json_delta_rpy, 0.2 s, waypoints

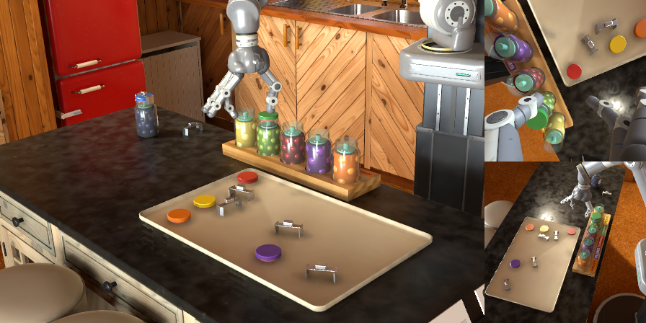R 445 -394 200, 5 7 -100, 78 -62 0, 81, tips 0 -53 176, 30 123 158, 0 51 178, -30 123 159. Base. Camera 1979 683 816, -75 -55 -38, -57 82 -5

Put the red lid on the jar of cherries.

{"arm": {"position": {"x": 28.2, "y": 5.2, "z": -20.1}, "rotation": {"roll": 1.8, "pitch": -1.8, "yaw": -7.5}, "thumb": {"thumb_x": 0.0, "thumb_y": -1.3, "thumb_z": 0.0}, "index": {"index_x": 0.0, "index_y": 1.1, "index_z": -1.2}, "middle": {"middle_x": 0.0, "middle_y": 0.4, "middle_z": 0.0}, "ring": {"ring_x": 0.0, "ring_y": 1.0, "ring_z": -0.9}}, "base": {"forward": 0.1, "left": 0.0, "turn_left": 0.0}}
